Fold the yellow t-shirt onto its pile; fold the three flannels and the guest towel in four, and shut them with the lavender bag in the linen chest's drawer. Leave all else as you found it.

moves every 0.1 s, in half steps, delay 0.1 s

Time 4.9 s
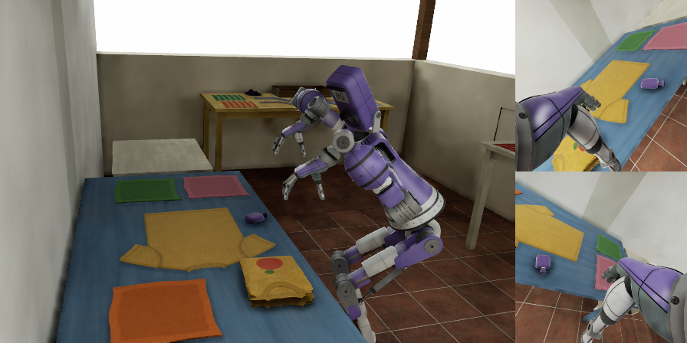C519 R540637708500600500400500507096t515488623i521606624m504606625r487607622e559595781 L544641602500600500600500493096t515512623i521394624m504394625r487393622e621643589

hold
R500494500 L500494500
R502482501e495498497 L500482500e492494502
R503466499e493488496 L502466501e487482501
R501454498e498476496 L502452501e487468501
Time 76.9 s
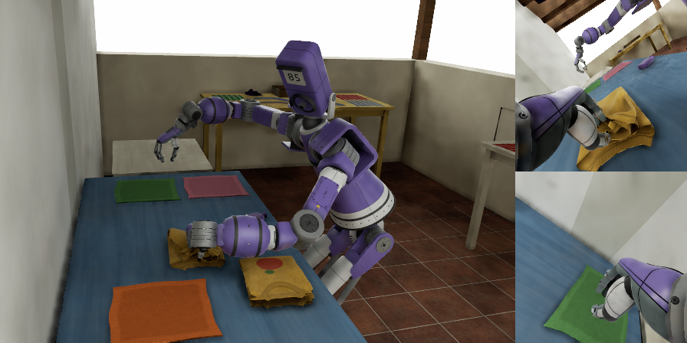C519 R414650713500600500403500475024t515528624i521566626m504566625r487567622e497606765 L462680575491593535524536410025t515473624i521433625m504433626r487432622e539647551

L507502490480500494500e504482486
L509502487476500493500
L508502484471500493500
L511504481469500492500
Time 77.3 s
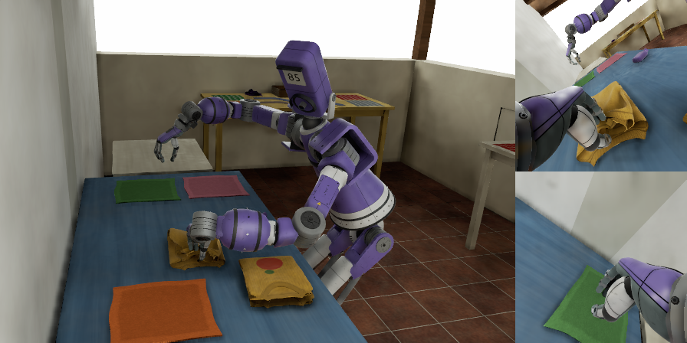C519 R414650713500600500403500475024t515528624i521566626m504566625r487567622e497606765 L463680572494598519525520405028t515474624i521432625m504432626r487431622e540644549

L512502479469500492500
L513502473472500491500
L514500468472500491500
L513498466474500492500
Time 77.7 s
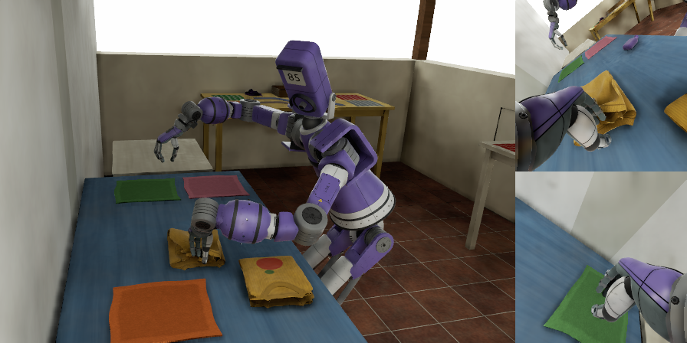C519 R414650713500600500403500475024t515528624i521566626m504566625r487567622e497606765 L466681566501600498526498403028t515474624i521432625m504432626r487431622e540640547

L513496466476500493500
L509492475483500496500
L505486489
L498466503
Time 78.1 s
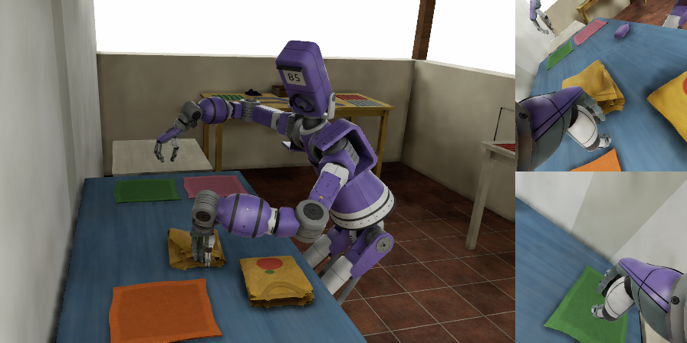C519 R414650713500600500403500475024t515528624i521566626m504566625r487567622e497606765 L469680560504598483525483405028t515474624i521432625m504432626r487431622e541637545

L493442514502500501500
L488426526506500502500
L487424530511500502500
L487434527511500502500
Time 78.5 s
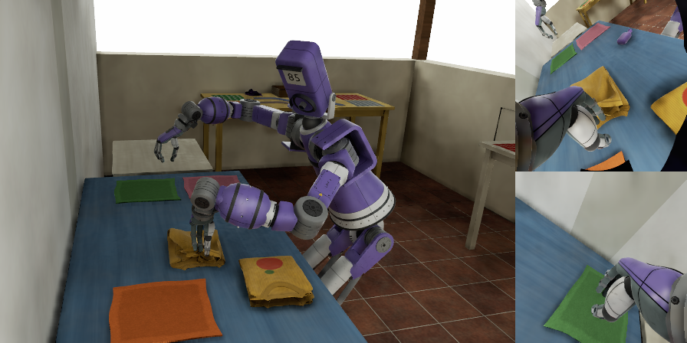C519 R414650713500600500403500475024t515528624i521566626m504566625r487567622e497606765 L467669562504599485525484405028t515474624i521432625m504432626r487431622e539635545

L490448522509500501500
L494472513
L499490504502500501500
hold
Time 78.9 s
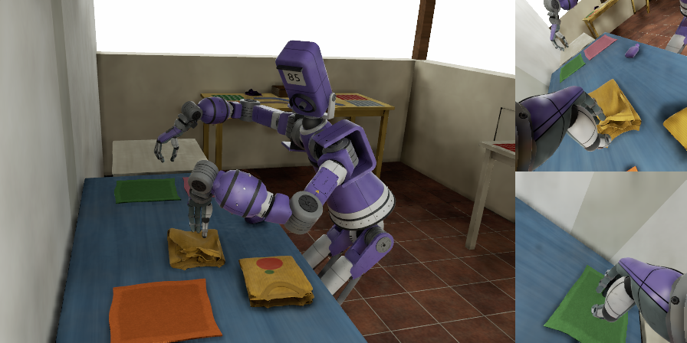C519 R414650713500600500403500475024t515528624i521566626m504566625r487567622e497606765 L465658567503600491525490404028t515474624i521432625m504432626r487431622e535632546

hold
L496502514t500503500i500498500m500498500r500498500
L490502529503500499500t500508500i500492500m500492500r500492500e492500504
L486502546t500511500i500489500m500489500r500490500
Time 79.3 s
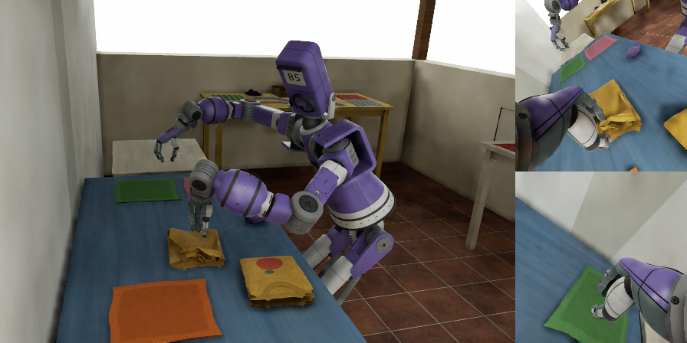C519 R414650713500600500403500475024t515528624i521566626m504566625r487567622e497606765 L465659569502600491526491404030t515476624i521431625m504430626r487430622e534632547

L484504557503500502500m500492500r500492500
L483510565503502502500
L481512572504502501500
L478514572504500501500
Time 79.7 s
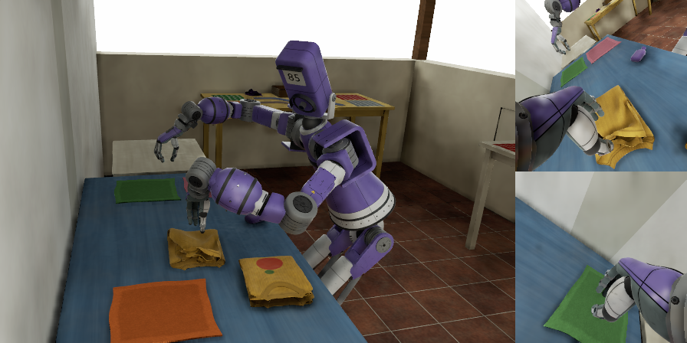C519 R414650713500600500403500475024t515528624i521566626m504566625r487567622e497606765 L461660582502600493525493403049t515485624i521421625m504421626r487421622e530635550

L480516570504500501500
L480520566
L482522563503502502500
L483524561
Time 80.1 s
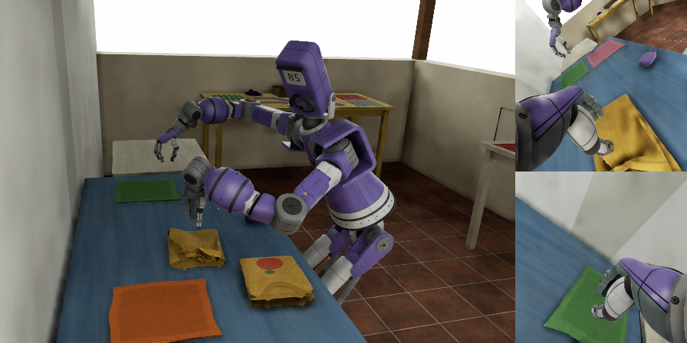C519 R414650713500600500403500475024t515528624i521566626m504566625r487567622e497606765 L457663595502600496525495403050t515486624i521421625m504421626r487420622e526637555

L485528559502502501500
L483534558500502500500
L485538552500504500500
L486544546
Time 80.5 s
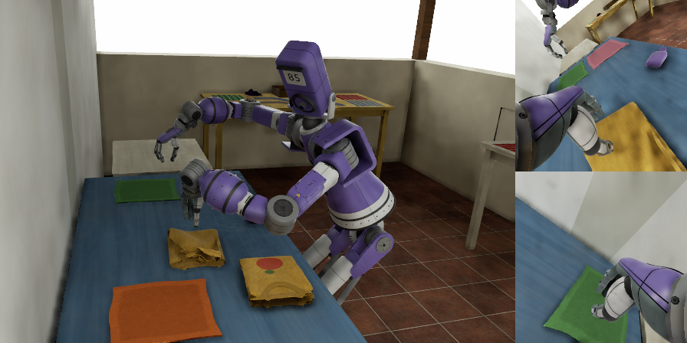C519 R414650713500600500403500475024t515528624i521566626m504566625r487567622e497606765 L454669608501600497523497403050t515486624i521421625m504421626r487420622e521641561

L489544538500504500500
L492538531
L493528522
L496514509e499500502
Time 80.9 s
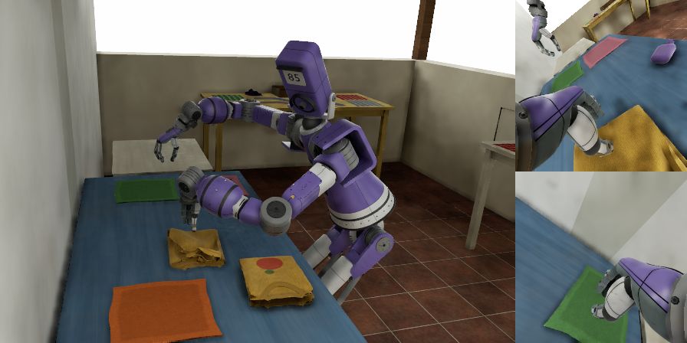C519 R414650713500600500403500475024t515528624i521566626m504566625r487567622e497606765 L452678616501600496521496402050t515486624i521421625m504421626r487420622e518645567

L499506504502502501500
hold
L500500500500500500500
hold
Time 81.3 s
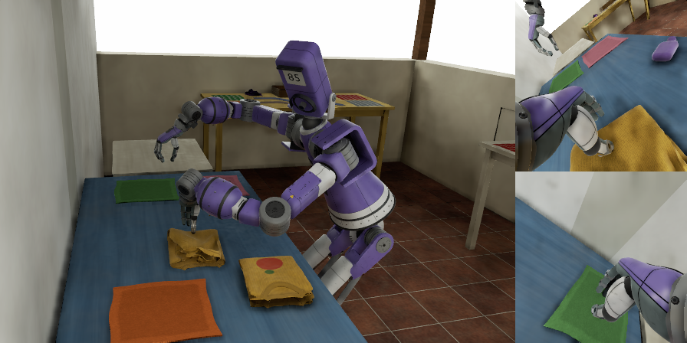C519 R414650713500600500403500475024t515528624i521566626m504566625r487567622e497606765 L451680618501600497520497402050t515486624i521421625m504421626r487420622e518645567

hold
L501508498
L499518497
L501524496502500501500
L501522498
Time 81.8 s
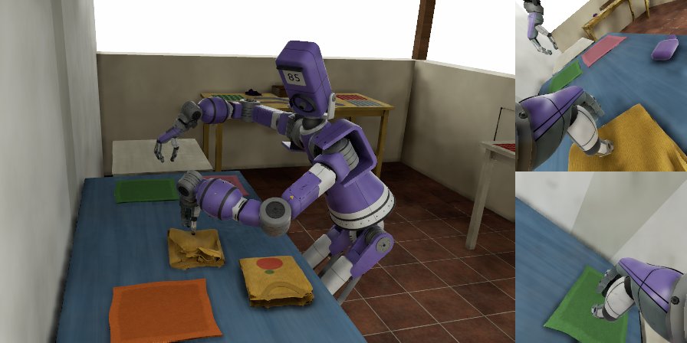C519 R414650713500600500403500475024t515528624i521566626m504566625r487567622e497606765 L451682617501600497520497402050t515486624i521421625m504421626r487420622e519647567

L501514498
hold
hold
hold
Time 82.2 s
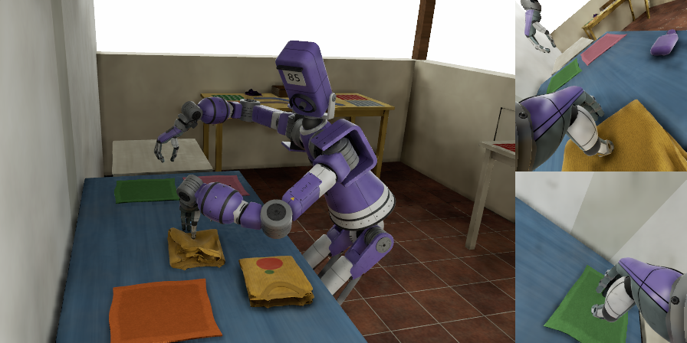C519 R414650713500600500403500475024t515528624i521566626m504566625r487567622e497606765 L451685617500600498520498402050t515486624i521421625m504421626r487420622e520647567

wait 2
L500504500
L500506500
L500508500
L500508500
L500508500
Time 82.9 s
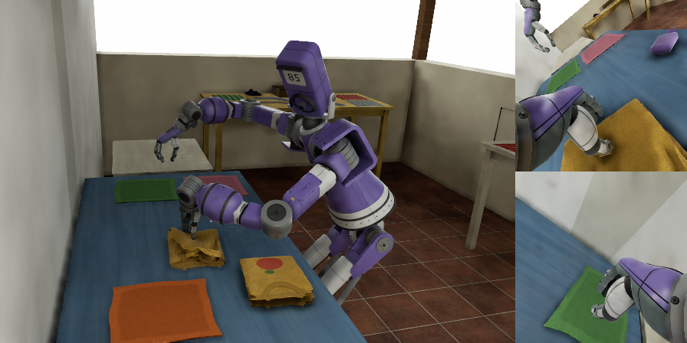C519 R414650713500600500403500475024t515528624i521566626m504566625r487567622e497606765 L451686617500600498520498402050t515486624i521421625m504421626r487420622e520648568

L500508500
L500508500
L500508500
L500508500
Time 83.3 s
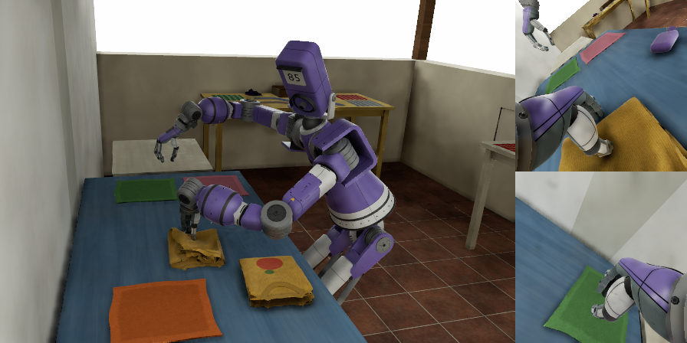C519 R414650713500600500403500475024t515528624i521566626m504566625r487567622e497606765 L451687617500600497520497402050t515486624i521421625m504421626r487420622e520648568

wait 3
L501508498
Lt500497500i500503500m500503500r500503500
Lt500494500m500502500r500506500
L501506496t501486499i500507499m500504499
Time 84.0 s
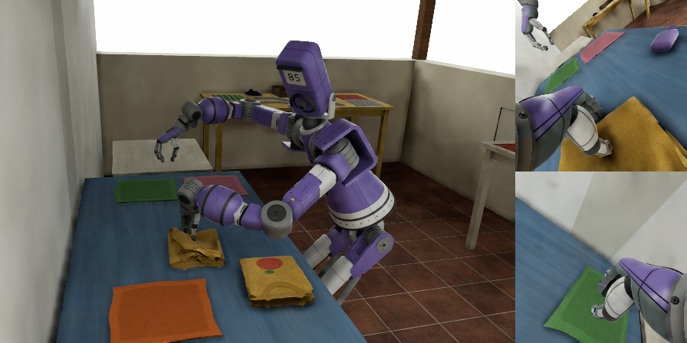C519 R414650713500600500403500475024t515528624i521566626m504566625r487567622e497606765 L451687617500600497520497402048t515485624i521422625m504422626r487422622e520648568

L501506496t500496500i500503500m500503500r500502500
L501506496t500493499i500504499m500503499r500504500
Lt500499500i500501500m500502500r500502500
L501508496t500495500i500502500r500504500
